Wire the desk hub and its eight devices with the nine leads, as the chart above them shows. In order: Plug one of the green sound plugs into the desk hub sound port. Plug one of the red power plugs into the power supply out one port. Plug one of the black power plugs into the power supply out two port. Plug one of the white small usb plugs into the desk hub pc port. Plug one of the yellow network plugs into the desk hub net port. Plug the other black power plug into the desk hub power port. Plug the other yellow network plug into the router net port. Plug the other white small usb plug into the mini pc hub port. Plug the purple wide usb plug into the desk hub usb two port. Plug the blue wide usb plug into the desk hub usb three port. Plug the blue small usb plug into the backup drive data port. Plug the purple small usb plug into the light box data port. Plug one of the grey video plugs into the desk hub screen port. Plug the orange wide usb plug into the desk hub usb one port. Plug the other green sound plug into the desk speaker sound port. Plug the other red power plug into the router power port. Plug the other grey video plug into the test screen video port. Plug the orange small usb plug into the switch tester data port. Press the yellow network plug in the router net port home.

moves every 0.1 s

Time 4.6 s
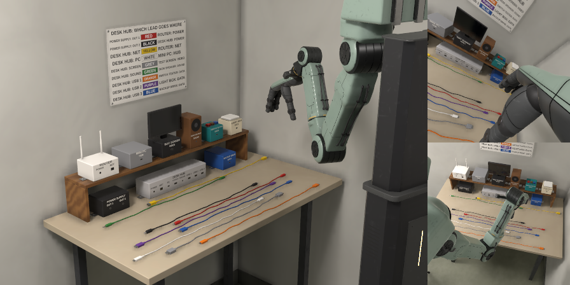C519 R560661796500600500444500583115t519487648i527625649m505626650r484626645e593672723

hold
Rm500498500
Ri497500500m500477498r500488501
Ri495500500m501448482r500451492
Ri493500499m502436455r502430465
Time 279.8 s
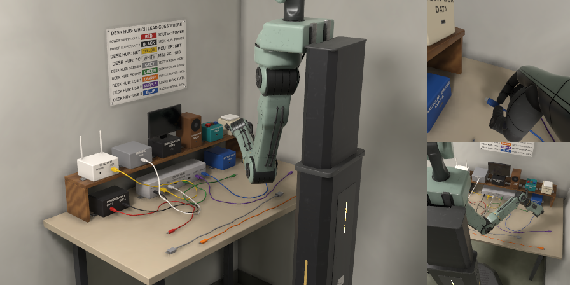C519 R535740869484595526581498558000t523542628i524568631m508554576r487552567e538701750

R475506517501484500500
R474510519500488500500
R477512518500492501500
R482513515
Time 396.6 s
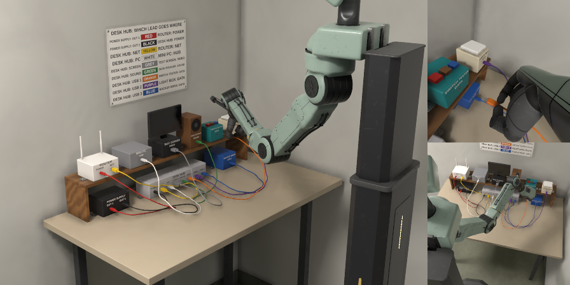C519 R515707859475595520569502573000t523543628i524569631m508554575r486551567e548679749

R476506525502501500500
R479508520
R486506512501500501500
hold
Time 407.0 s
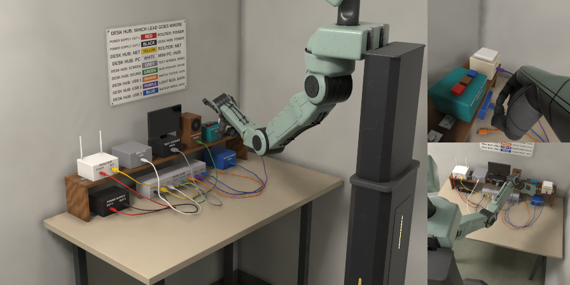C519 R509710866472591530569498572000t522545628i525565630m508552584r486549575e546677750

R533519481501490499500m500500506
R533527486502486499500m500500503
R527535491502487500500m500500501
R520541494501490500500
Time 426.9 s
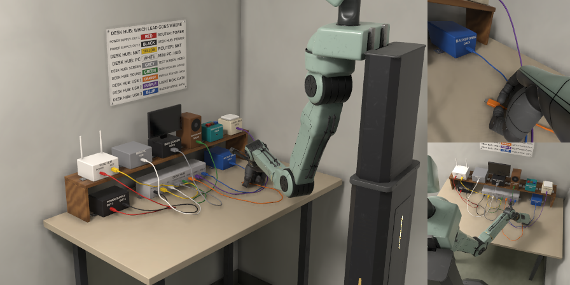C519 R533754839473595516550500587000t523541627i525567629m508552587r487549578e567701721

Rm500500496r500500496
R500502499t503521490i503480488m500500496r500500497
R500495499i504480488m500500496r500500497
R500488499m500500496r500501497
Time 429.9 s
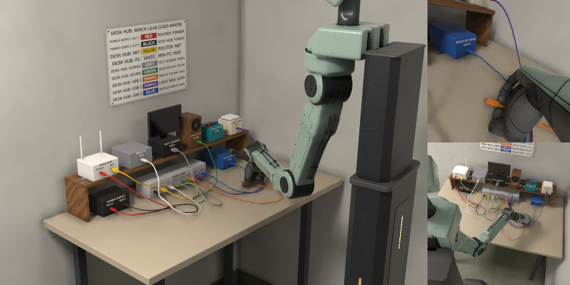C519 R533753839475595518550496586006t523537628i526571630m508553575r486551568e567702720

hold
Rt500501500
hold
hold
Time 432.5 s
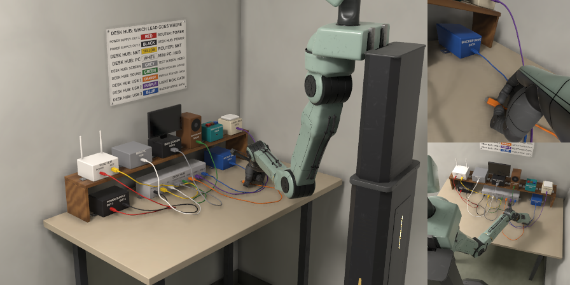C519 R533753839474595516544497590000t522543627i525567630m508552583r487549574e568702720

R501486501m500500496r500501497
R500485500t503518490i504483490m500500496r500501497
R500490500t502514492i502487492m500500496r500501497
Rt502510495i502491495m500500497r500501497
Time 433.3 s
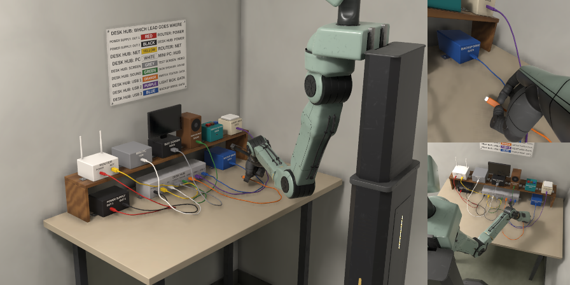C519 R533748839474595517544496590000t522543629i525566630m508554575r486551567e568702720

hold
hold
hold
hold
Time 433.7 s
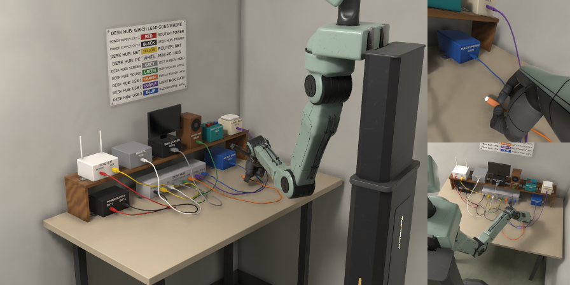C519 R533748839474595517544496590000t522543628i525566630m508554575r486551567e568702720

R506498499500506500500
R512496497500511500500t502510494i501494497r500500501
R516495495500515500500
R518495495500517500500
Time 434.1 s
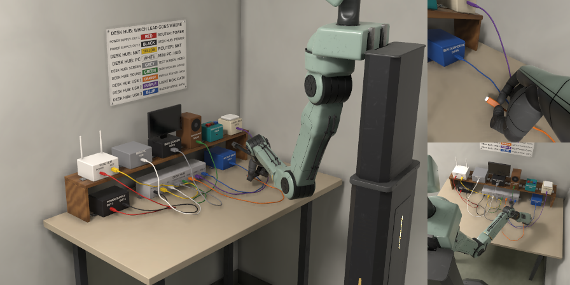C519 R537747838476595520557496582000t523543628i525566630m508554575r486552567e567702719

R519495495500518500500t502513493i501492496
R519495495499519500500t502515491i502489495
R519496495499519500500t503517489i503487493
R519496496500518499500t503519488i503485492
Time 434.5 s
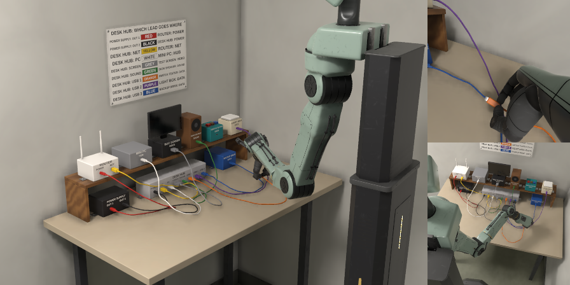C519 R547744836483595527580497560000t522543629i525566630m508554575r486552568e567702719

R519497496500518499500t504522486i504484490
R519498495499519499500t504523485i504483489
R520500495499519499500
R520501496500518500500
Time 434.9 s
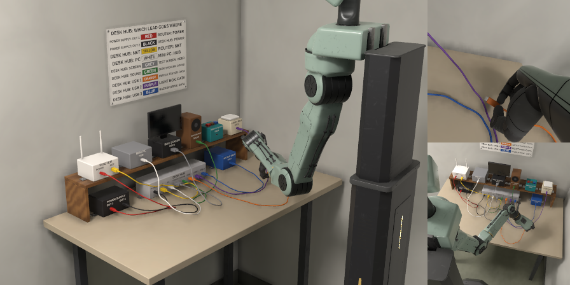C519 R557744834492595530593497536000t523543629i525566630m508554575r486552568e566701722

R520502496500518500500
R519502496499519499500t504521486i504484491
R519504495499519499500t504522485
R519504496500518500500t504523484i504483490
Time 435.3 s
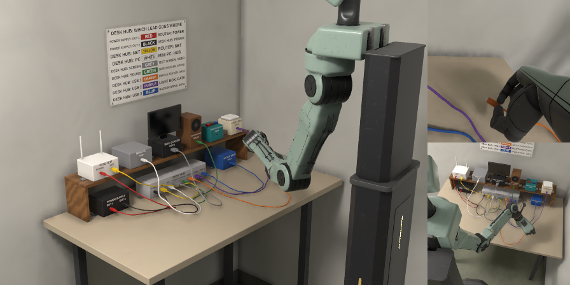C519 R566745833500595532600497508000t523543629i525566630m508554575r486552568e565699727

R519505496499518500500t504521485i503484491
R519505496499518500500t504519487i503486493r500500499
R517508496500517500500t504520486i503486492
R514511497500514499500t504519487
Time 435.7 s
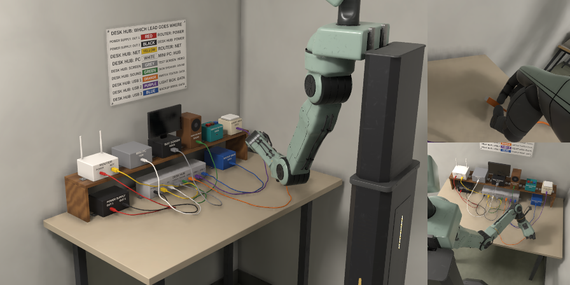C519 R574748831508595531598497482000t523543629i525566630m508554575r486552567e565696733

R509514498499508499500t503517488i502489494
R503514499499503500500t502513491i501493497m500501499r500501499
R500508500t502511492i501495498r500501500
R500502500
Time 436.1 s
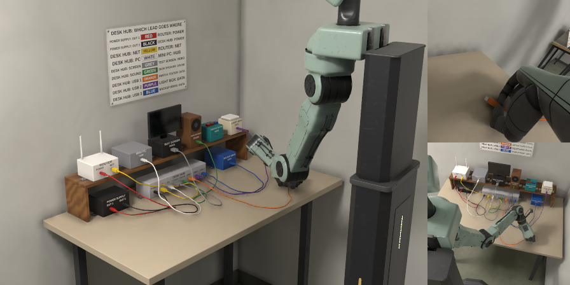C519 R576753831510595529597497477000t523543629i525566630m508555574r486552566e564694735

Rm500499501r500500501
hold
Rt502508495i501496499
Rt500503498i500498499m500501499
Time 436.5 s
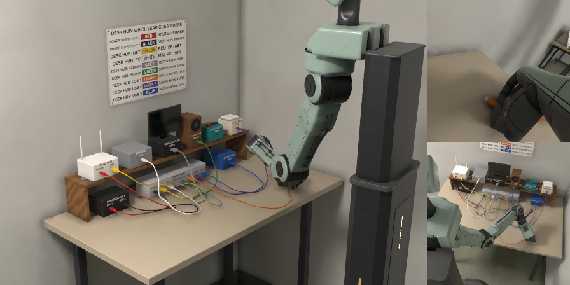C519 R576753831510595529597497477000t523543628i525566630m508554575r486552567e565694735

Rt500499500i499500500
Ri500501500
Rt500499500i500501500
Rt500499500i500501500
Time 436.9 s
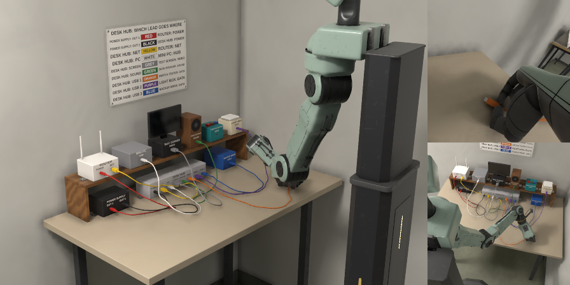C519 R576753831510595529597497477001t523542628i525568630m508555574r486552567e565694735

Rt500497500i499504500m500500501
Rt500494500i499508500m500498505r500498504
Rt500496500m500499507r500498506
Rt500499500i500503500m500499507r500499506
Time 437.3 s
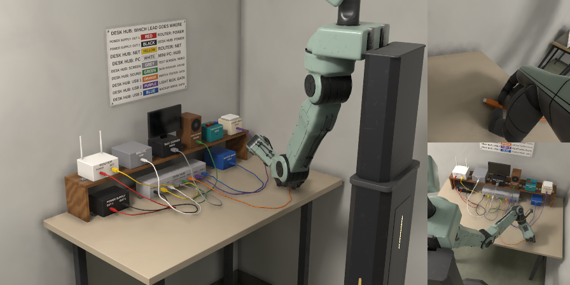C519 R576753831510595529597497477008t523537628i524575630m508554580r487550572e565694735

Rm499500507r500499507
Rm499500507r500499506
R500499500m500499506r500498505
R500491499m500500502
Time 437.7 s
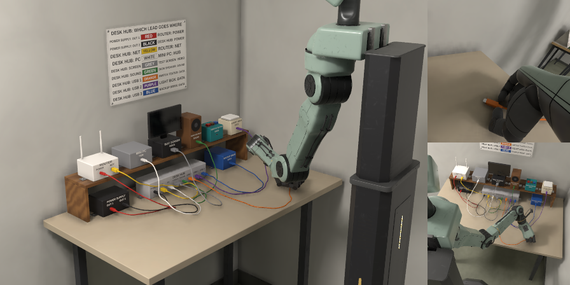C519 R576752831510595529597497477007t522538628i524575630m508553588r487549579e564694735

R499484497m500500502
R497483489501500501500m500500501
R495486480501500502500
R494490478500500502500
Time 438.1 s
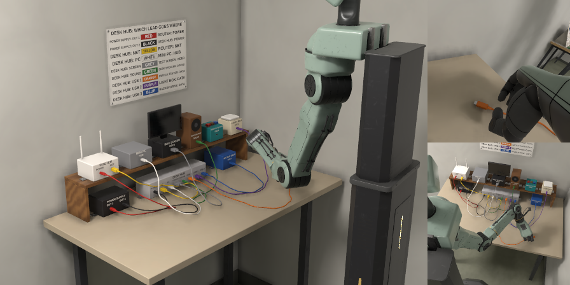C519 R574745825508595530597499477007t522538628i524575630m508553589r487548579e565697730

R495495482500500502500
R498499490
hold
hold
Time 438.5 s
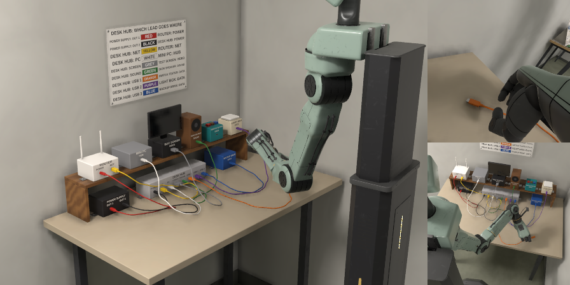C519 R573745821507595530597500477007t522538628i524575630m508553589r487548579e566699726

hold
R502504508500498500500
R505508516500495500500
R506511520500494500500
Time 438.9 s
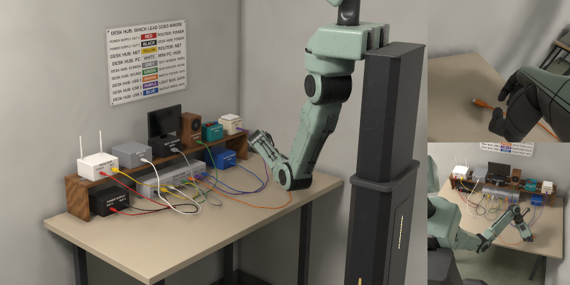C519 R574747825506595530598500482007t523538628i524575630m508553589r487548579e566698728

R506513520500494500500
R504513514501495500500
R503513508501497500500
R502512503
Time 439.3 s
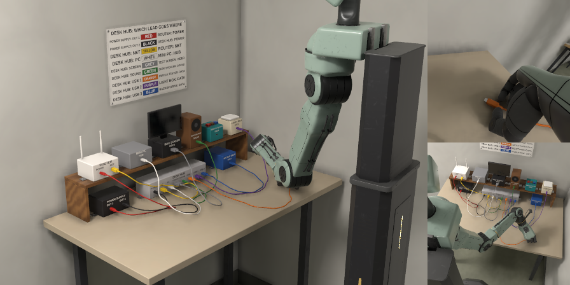C519 R576753831504595531599500488007t523538628i524575630m508553589r487548579e567697731

R501509501
R500506500
hold
Rt499499502i499500501
Rt500500501i500499500
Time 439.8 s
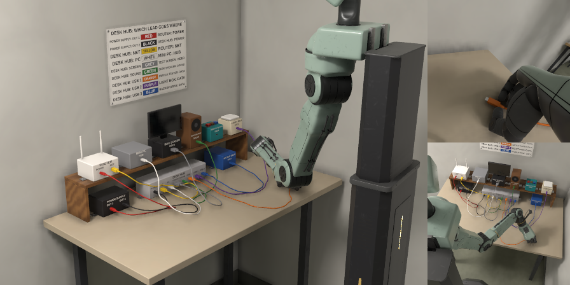C519 R576754831504595532599500488006t522538628i524575630m508553589r487548579e567697731

Rt500504499i500496498m500500498r500501498
Rt501512496i502489495m500500496r500500497
Rt502519491i503482491r500500496
Rt502519491i503483491m500500496r500500497
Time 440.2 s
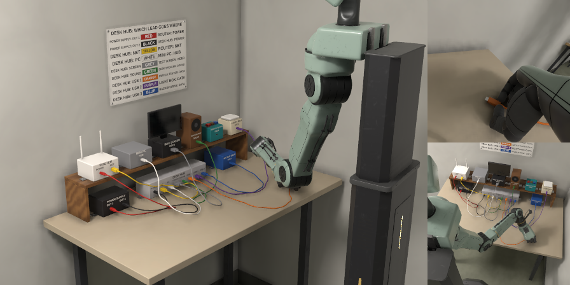C519 R576754831503595531599500488000t523543626i524570628m508553585r487548576e567697731

R501502499t502519491i503482491m500500496r500500497
R501497499i504482490m500500496r500500497
R501490500t502520490i501480489m500500496r500501497
R501485500m500500496r500501497
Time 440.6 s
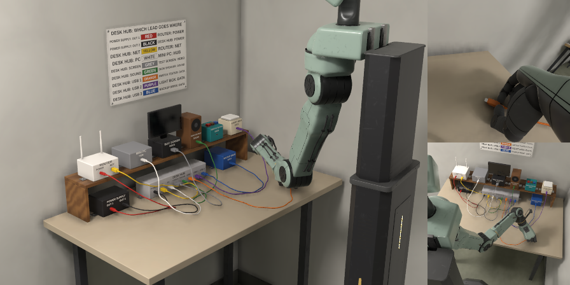C519 R576751831504595531599500488000t522544627i525570630m508553580r486549572e567697731

R500485499t503516492i503484491r500501497
R500491499t502512494i501488493m500500497r500501497
Rt502509496i501490495m500500497r500501497
R500500501i502491494m500501497
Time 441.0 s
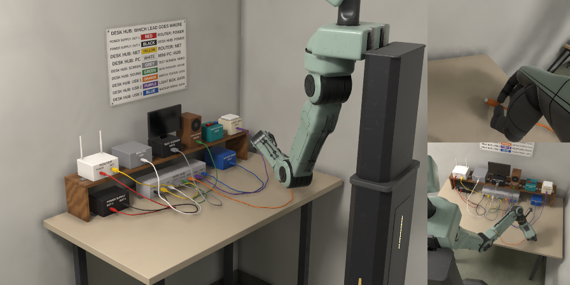C519 R576748831504595531599500488000t522543628i524569631m508553576r486551568e567697730

Rr500501498
R499499500500499500500
R494491500500496500500
R486482502500491500500
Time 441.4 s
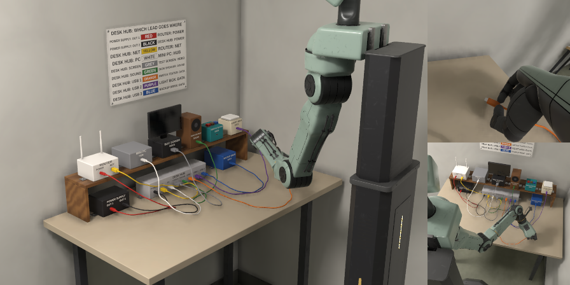C519 R574745832502595531600500492000t523543628i524569630m508554575r486551567e567697730

R479474504500486499500
R475468505500483499500
R473465506500482500500t502512494i502489493m500500501r500500501
R472466507500482500500t502514493i503486492
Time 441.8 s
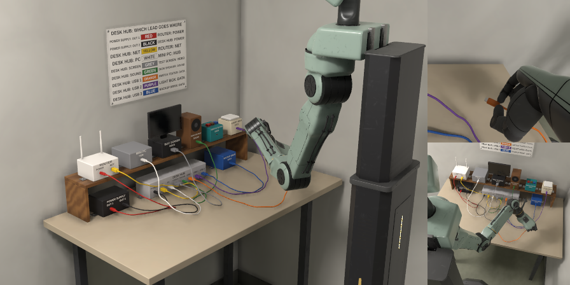C519 R562731834495595531598499518000t523543628i524569630m508554575r486551567e565698728

R470468510500482499500t502516491i503484490
R467469513500483500500t502517491
R465472515500483500500t502512494i500488493m500501499r500501499
R464475518501484500500t502509495i497491494
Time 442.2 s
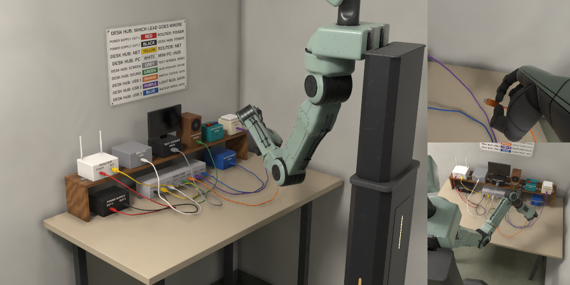C519 R547718840488595528590498543000t522544628i527569630m508554575r486552567e561695731

R463480521501485500500t502510495i497490494
R462483523501486500500
R462486525500487500500t503513493i502488493m500499501
R462489526500488500500t503516492i503486492
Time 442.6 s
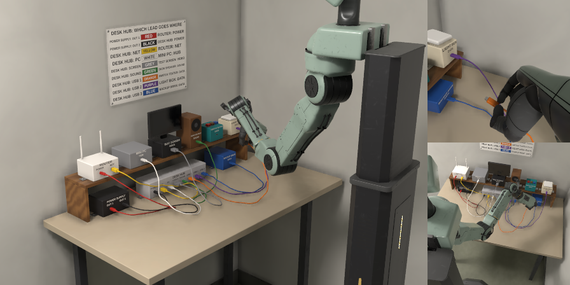C519 R530711850484595525579497561000t523543628i524569630m508554575r486552567e554688739

R462490527501489501500t503518490i504484490r500499501
R463491527501489501500t503520488i503482488
R465494525501491500500t504522487i505480487
R469499524501493500500
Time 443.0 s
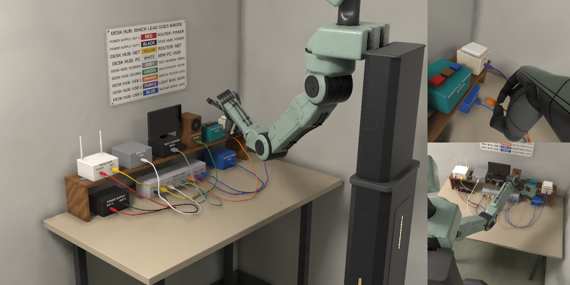C519 R515708860480595523570497571000t523544628i525569630m508554576r486551568e547678749

R475503521501496501500
R481505517
R489504510
R497502503
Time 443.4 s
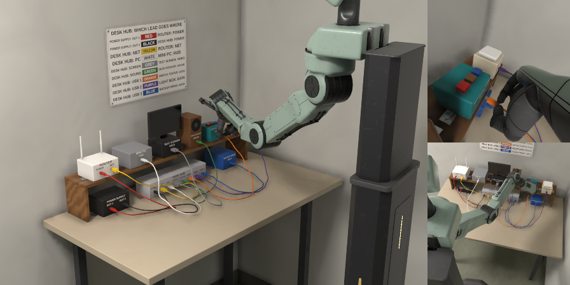C519 R506710868479595523567497574000t523544628i524569630m508554576r486551568e542669754

Rt503521487
Rt503517490i504484490m500501499r500501499
Rt502513493i503488493m500501498r500501498
Rt502509495i502491495
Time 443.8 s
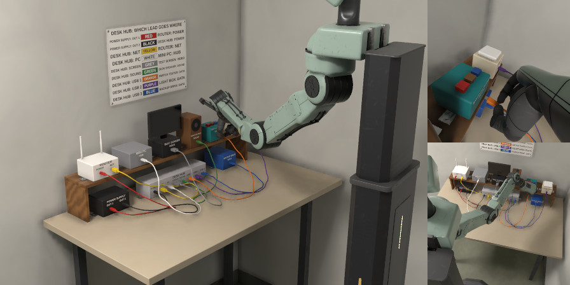C519 R507710867479595523567497574000t523544628i525569630m508555574r486552566e542670754

R500500501500498500500
R499499502499494499500i501491494m500500501r500500501
R499499503499493499500
R498500503
